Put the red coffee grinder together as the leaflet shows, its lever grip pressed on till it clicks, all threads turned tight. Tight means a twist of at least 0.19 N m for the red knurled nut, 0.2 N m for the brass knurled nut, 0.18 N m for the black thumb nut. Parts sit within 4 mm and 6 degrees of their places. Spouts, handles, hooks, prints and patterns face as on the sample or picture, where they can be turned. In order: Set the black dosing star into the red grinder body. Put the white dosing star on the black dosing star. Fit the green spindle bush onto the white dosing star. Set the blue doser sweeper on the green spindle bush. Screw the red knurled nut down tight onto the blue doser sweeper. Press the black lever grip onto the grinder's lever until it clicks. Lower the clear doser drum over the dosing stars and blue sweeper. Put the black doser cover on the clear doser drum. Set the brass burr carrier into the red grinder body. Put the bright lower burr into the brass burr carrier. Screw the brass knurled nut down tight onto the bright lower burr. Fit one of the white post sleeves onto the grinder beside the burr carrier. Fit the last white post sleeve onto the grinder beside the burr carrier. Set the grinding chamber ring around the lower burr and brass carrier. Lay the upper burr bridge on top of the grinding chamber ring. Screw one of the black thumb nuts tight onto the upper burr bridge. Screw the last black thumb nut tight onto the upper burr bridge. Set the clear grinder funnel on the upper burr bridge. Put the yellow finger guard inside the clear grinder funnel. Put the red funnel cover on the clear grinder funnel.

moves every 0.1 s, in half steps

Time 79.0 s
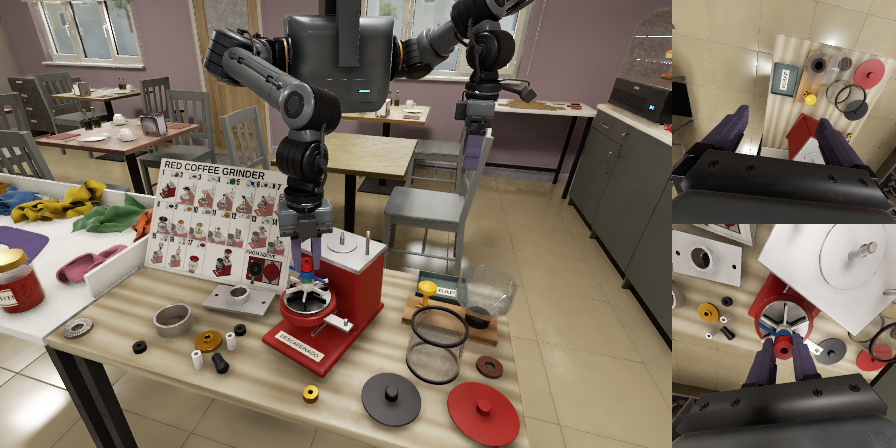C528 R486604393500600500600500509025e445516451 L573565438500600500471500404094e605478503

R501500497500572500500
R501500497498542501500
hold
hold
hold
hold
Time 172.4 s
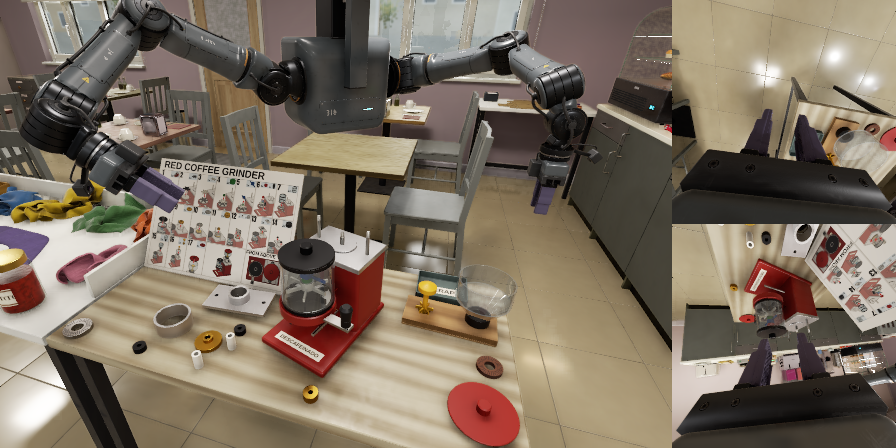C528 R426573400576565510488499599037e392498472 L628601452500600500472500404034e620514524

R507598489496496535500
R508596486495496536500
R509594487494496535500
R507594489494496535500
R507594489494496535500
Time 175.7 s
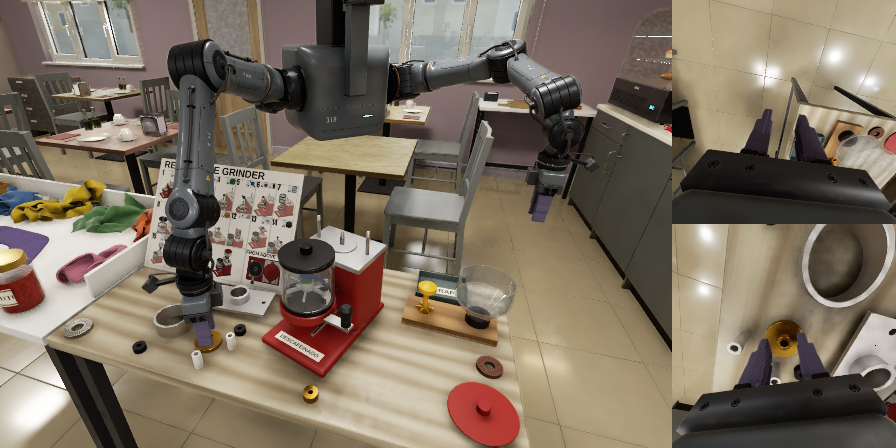C528 R430650391500600500477500597037e431520441 L628606452500600500472500404034e620520524

R500514500e493516497
R498510501e494510499
Re497504499
hold
R500500500501500502478
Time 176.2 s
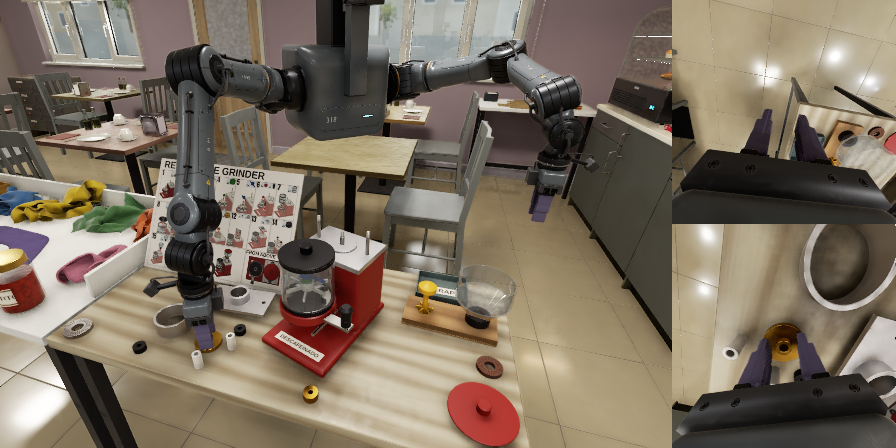C528 R430652391500600500477500597037e430522441 L628606452500600500472500404034e620520524

hold
hold
R500500500
hold
hold
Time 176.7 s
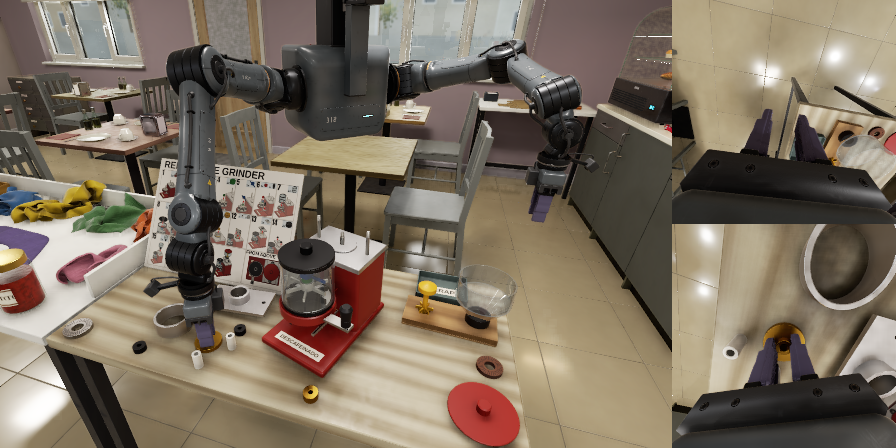C528 R430652391499600500477500597021e431522441 L628606452500600500472500404034e620520524

hold
R500500500500500500493
R500500500500500500504
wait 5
R500488500e489492505
R500472500e482482509
R499448498e473466517
R502424499e466454524
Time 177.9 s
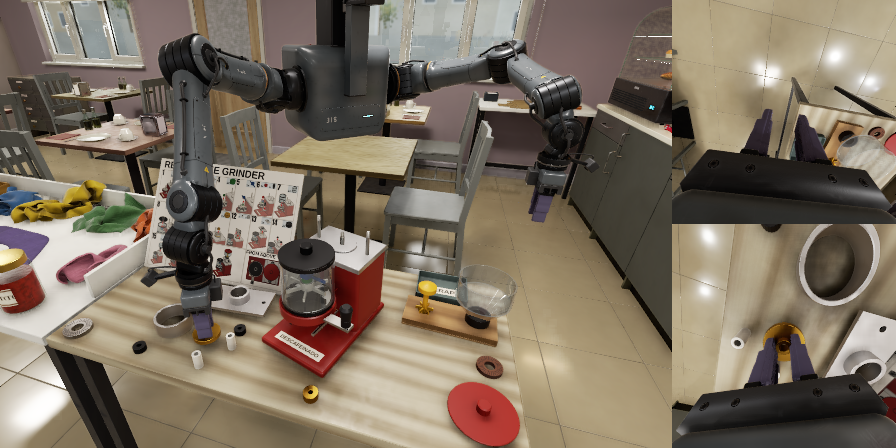C528 R430644391499600500477500597021e427518443 L628606452500600500472500404034e620520524

R502406499
R500398500
R502396499e482438535
R502396499e477448535
R503398501e485450536
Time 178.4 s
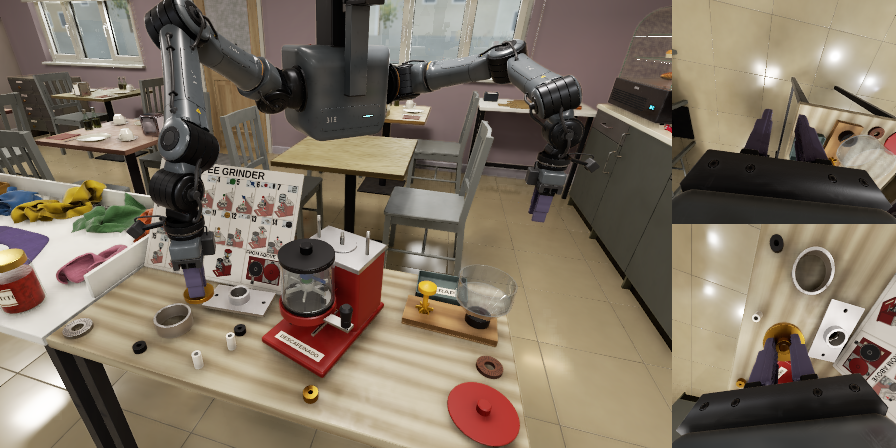C528 R431619391499600500477500597021e420501452 L628606452500600500472500404034e620520524

R508398502e485454536
R527402509e485462533
R546412516e492468529
R564432523e497478518
R580450530e504484510
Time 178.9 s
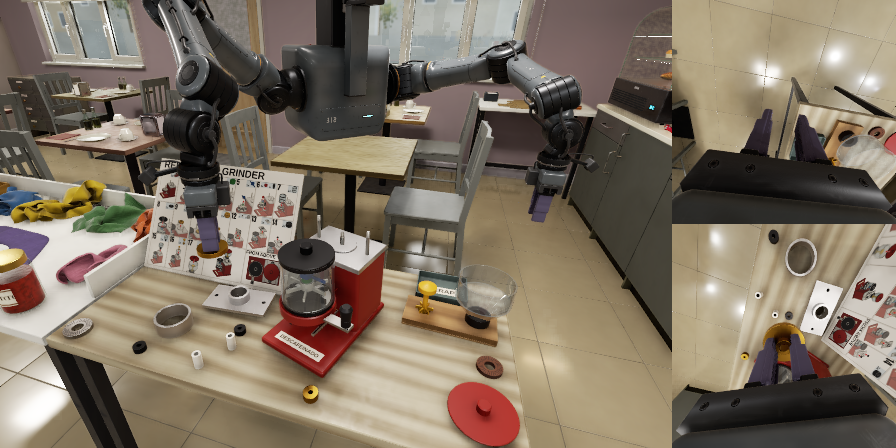C528 R443593396499600500477500597021e417491461 L628606452500600500472500404034e620520524

R590468533e509494499
R593482536e514502491
R596490536e518508484
R596490536500500500500e524508482
R596492536e529508479
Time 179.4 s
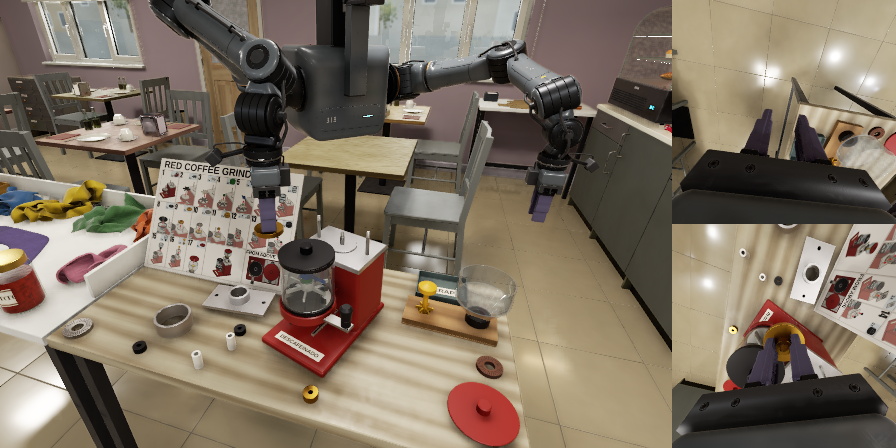C528 R469589406499600500477500597021e421492458 L628606452500600500472500404034e620520524

R596492536e534512476
R595492535e539514475
R593492536e548506479
R593492536e559496484
R590498533e558504483
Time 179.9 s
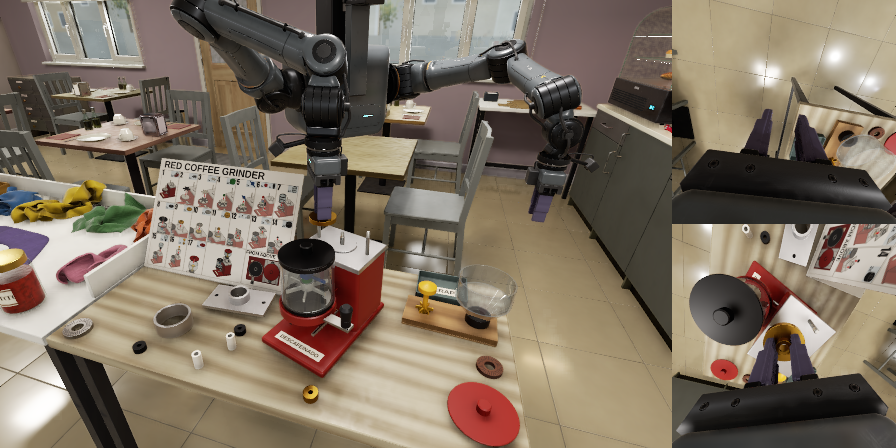C528 R496587415498600500477500597021e433493452 L628606452500600500472500404034e620520524

R568518526e543522478
R543534516e529526479
R519534507
R506524501
hold
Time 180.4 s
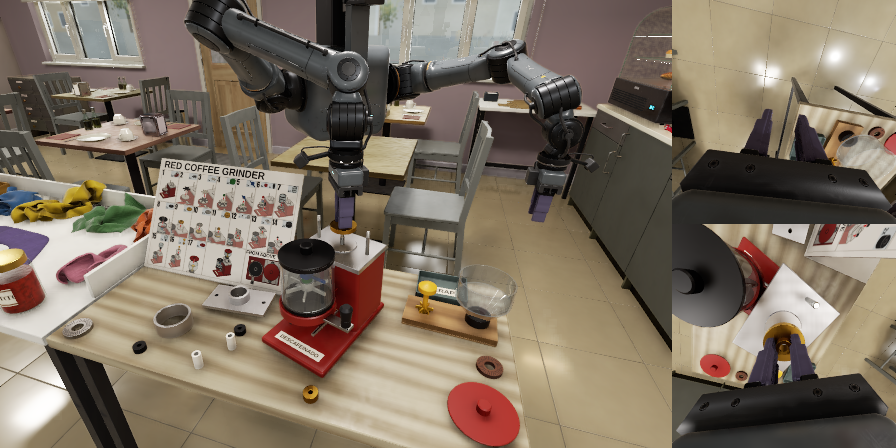C528 R504595419499600500477500597021e441498448 L628606452500600500472500404034e620520524

hold
hold
hold
R500500500
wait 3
R499498498
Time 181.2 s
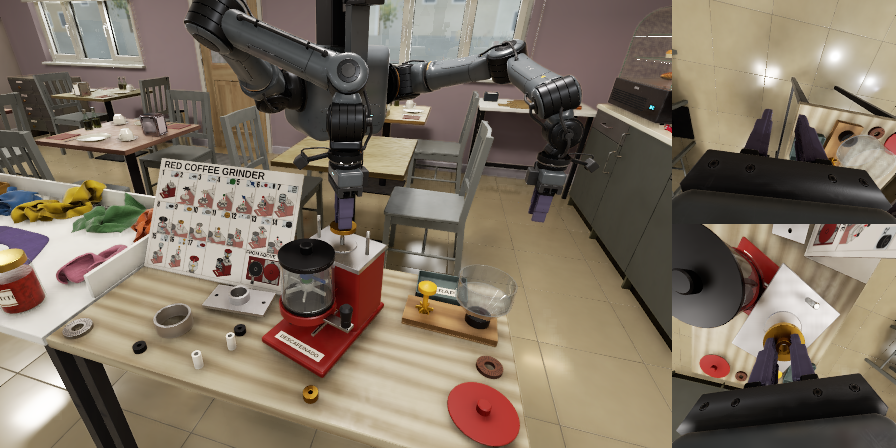C528 R504595419499600500477500597021e441498448 L628606452500600500472500404034e620520524

R498500497
R498502497
R496504498
R497504499
R499506498
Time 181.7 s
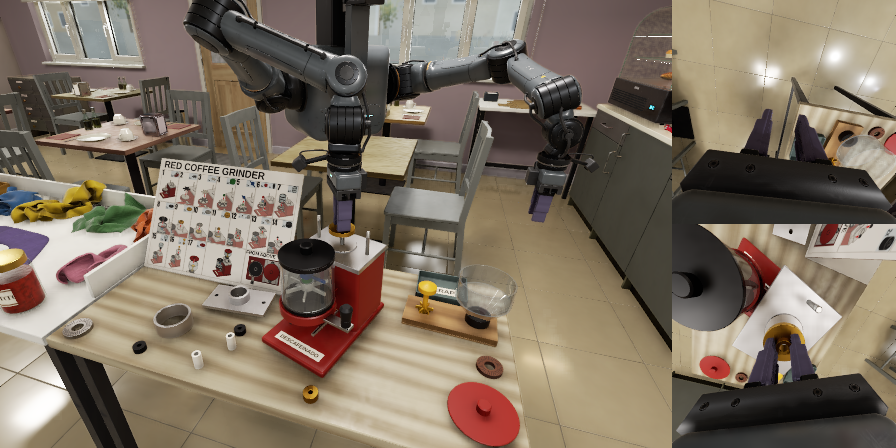C528 R503596418499600500477500597021e440499447 L628606452500600500472500404034e620520524

R502508499
R502510499
R500510500
R498508501
R498508501
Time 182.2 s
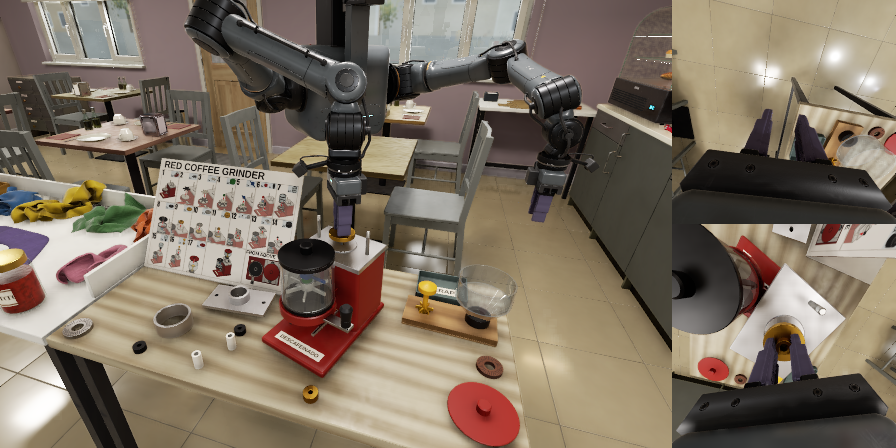C528 R503599418499600500477500597021e441500447 L628606452500600500472500404034e620520524

R499510498
R499510498
R499510498
R500508500
R500508500
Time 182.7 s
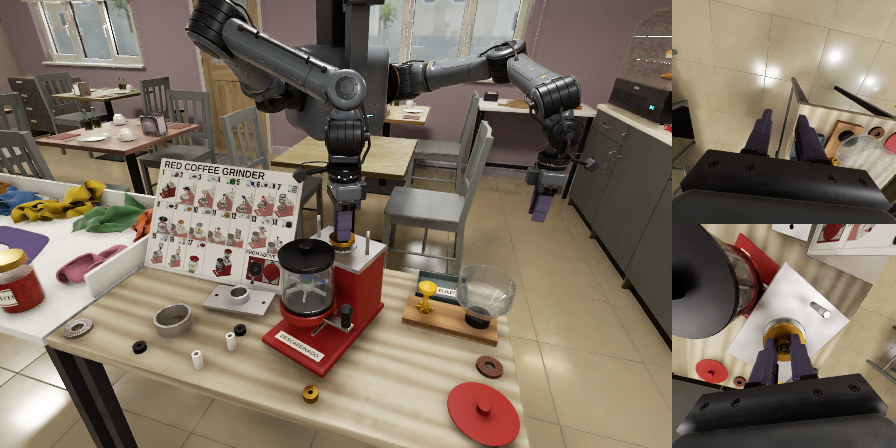C528 R503602418499600500477500597021e441501446 L628606452500600500472500404034e620520524

R500508500
R499508498
R499508498500500500511
hold
hold
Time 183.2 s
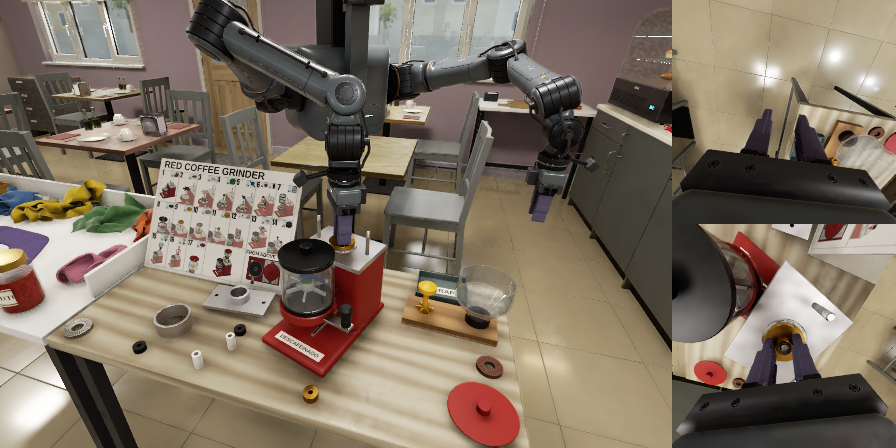C528 R503604418499600500477500597031e442502445 L628606452500600500472500404034e620520524

hold
hold
hold
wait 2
R500488500
R501472502
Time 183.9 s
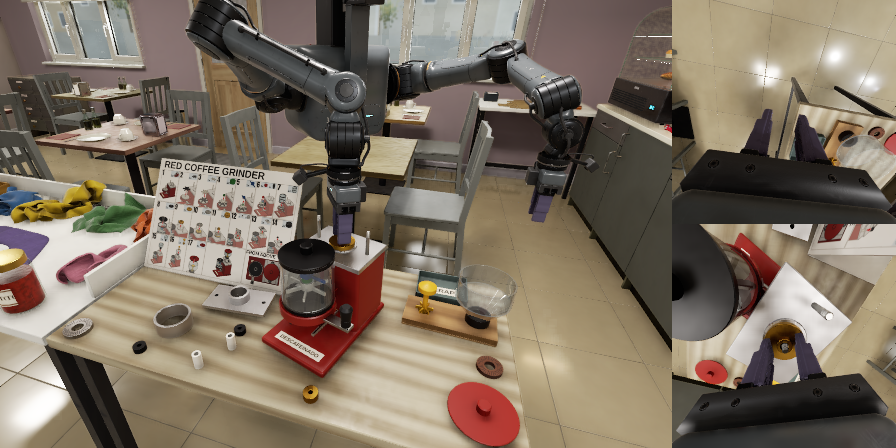C528 R503602418499600500477500597032e442502446 L628606452500600500472500404034e620520524

R498450501
R492434498500500500510
R462440493
R430458487500500500521e437490521
R408478485e422504519
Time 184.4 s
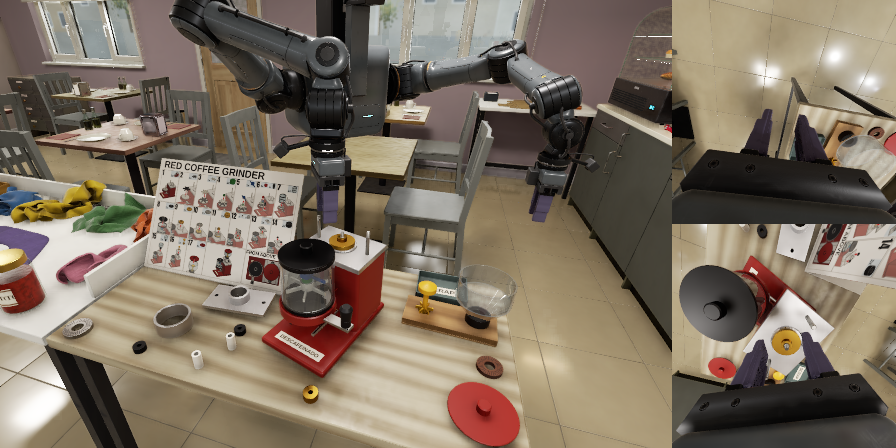C528 R492588416499600500477500597053e433496451 L628606452500600500472500404034e620520524

R399494483500500500514e420512520
R399504486e422514523
R398510491500500500506e429506530
R397514494e434504534
R398518496500498500503e438506537
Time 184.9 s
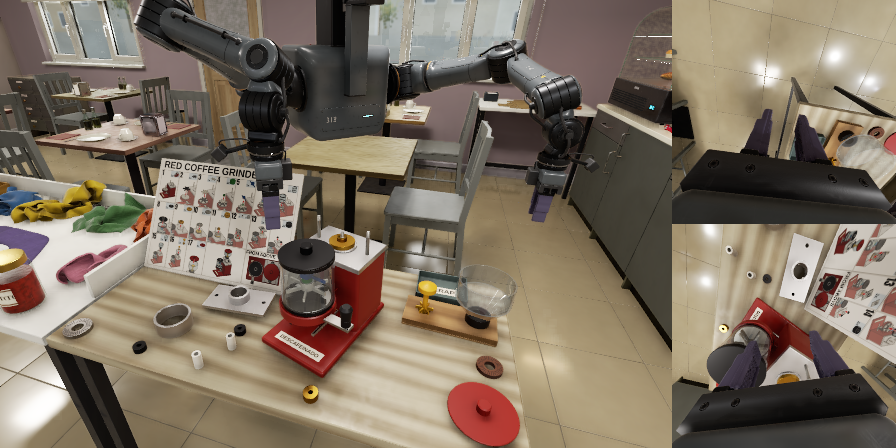C528 R466589413500600500477500597069e411498459 L628606452500600500472500404034e620520524

R398522500e438512537
R399524505e442512539 L500500500
R399528509e443518541
R401532512e448514542
R403534514e450520541
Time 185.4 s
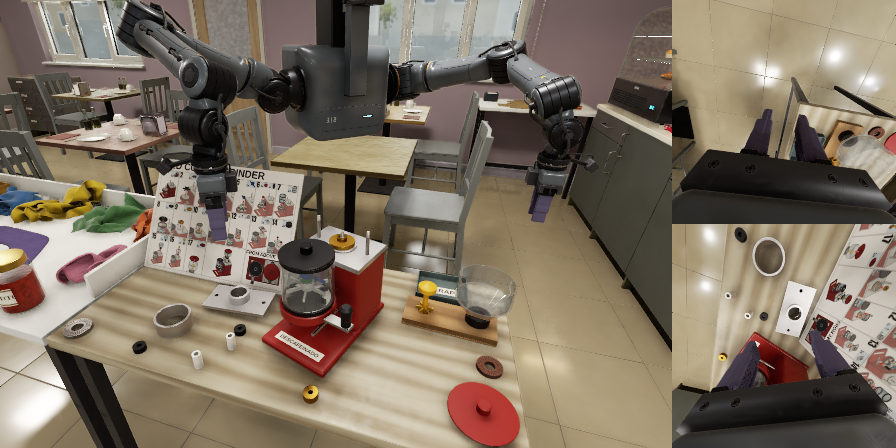C528 R436598416500600500476500597072e395503470 L628606452500600500472500404034e620520524

R404534516e450526541
R404534516e456524542
R401534515e467510542
R401534515
R401534515
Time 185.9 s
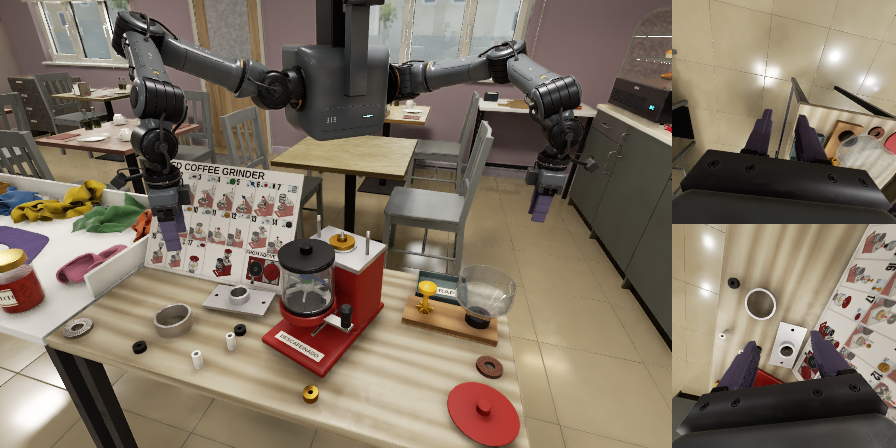C528 R409607420500600500476500597072e384507482 L628606452500600500472500404034e620520524

R401534515
R402534517
R404534516
R403534514
R402534510
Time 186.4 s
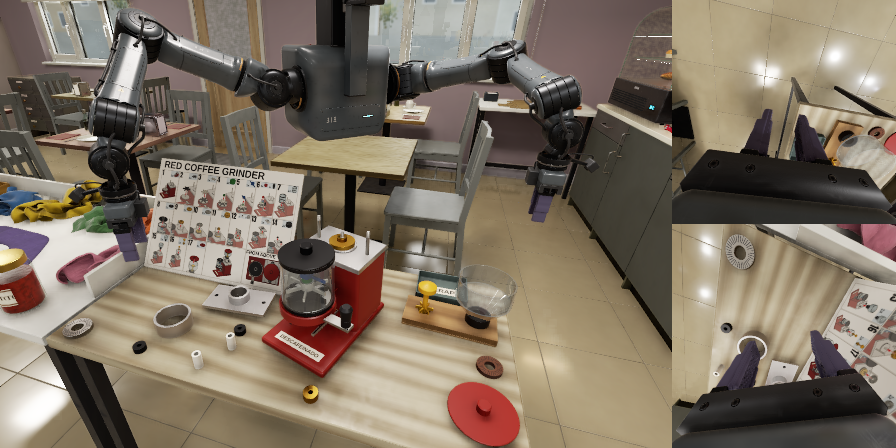C528 R381617424500600500476500597072e381506488 L628606452500600500472500404034e620520524

R404538501
R410542486
R419542469
R437540450
R458536437
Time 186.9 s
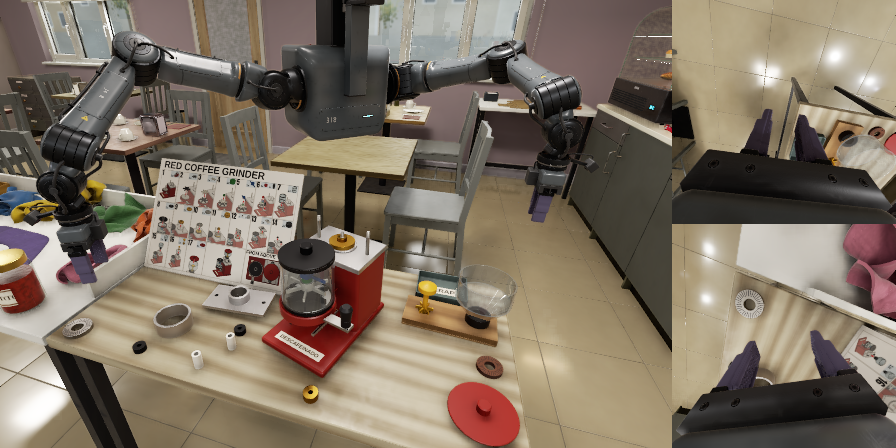C528 R359628416500600500476500597072e380518480 L628606452500600500472500404034e620520524

R474530443
R485522462
R491514478
R493510481e514516477
R492510479e517504475
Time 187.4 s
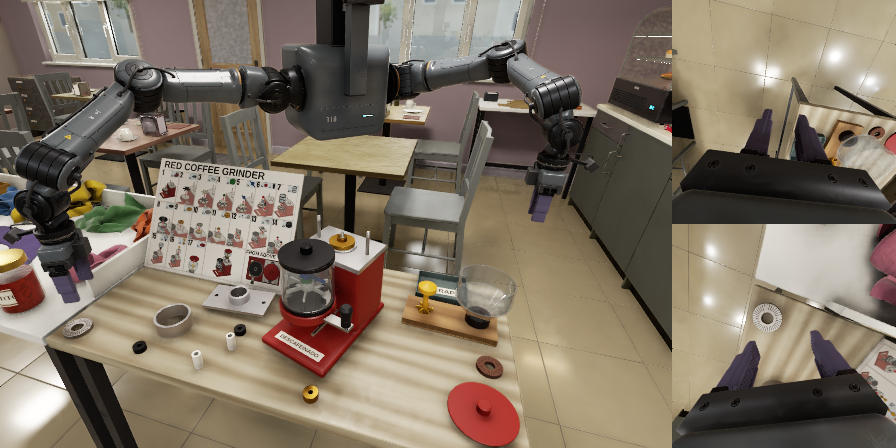C528 R356633408500600500476500597072e383532472 L628606453500600500472500404034e620520524

R492510479500502500500e519502474
R493512481
R493510478
R493514478
R493532478
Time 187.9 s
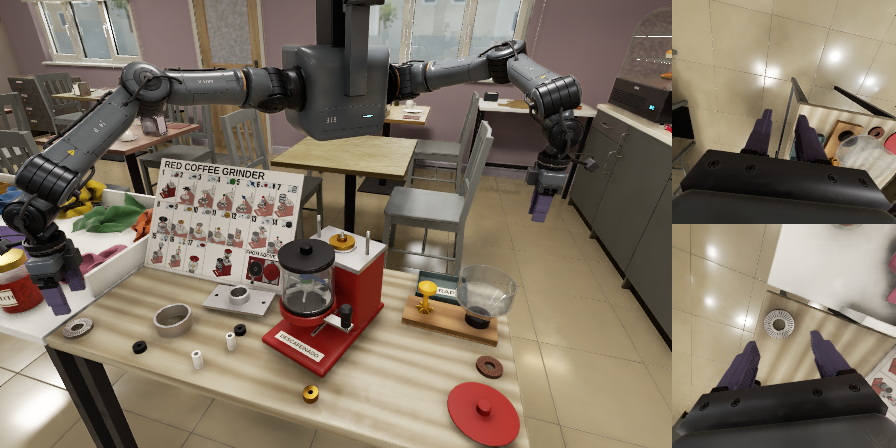C528 R353637402500600500477500597072e390533463 L628606452500600500472500404034e620520524

R492550479498500501500e530522469
R493548485e528514473
R498530497e520498483
R499512503500500500500e509496492
Re503496498
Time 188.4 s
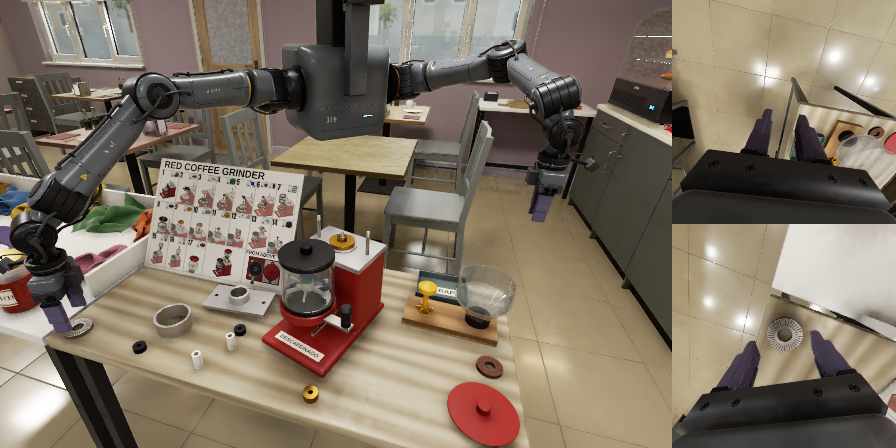C528 R353645399500600500477500597072e396536457 L628606452500600500472500404034e620520524

hold
R500500500
hold
hold
R498504501 L500504500
R500516500e498516501 L500516500e500514500
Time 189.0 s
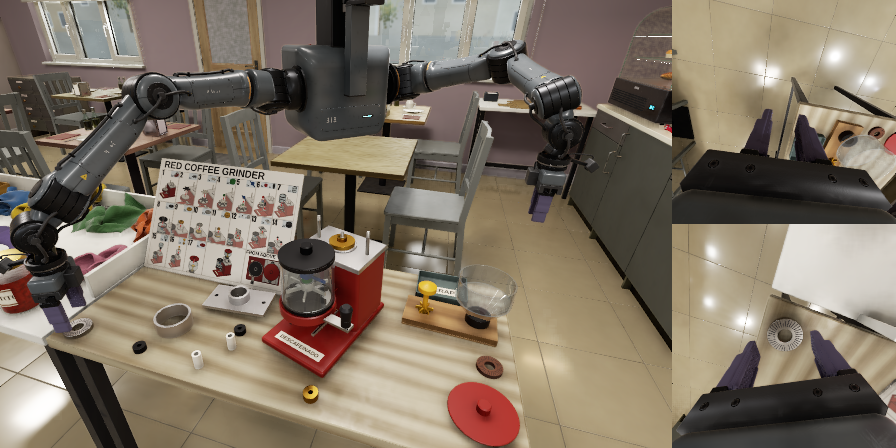C528 R353645399500600500477500597072e396536457 L628606452500600500472500404034e620520524

R500532500e500530500 L500532500e500530500
R501540502e500538500 L499540503e500540500
R500536500e498536501 L500536500e500538500
R499524498e498526501 L500524500e500526500
hold
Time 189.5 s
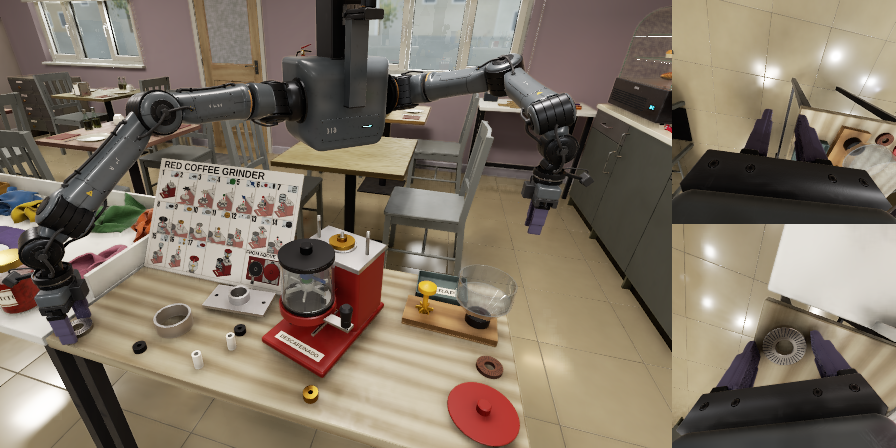C528 R353654400500600500477500597072e396545457 L628615452500600500472500404034e620529524

R502500499
hold
hold
hold
hold
R501502502500498500479
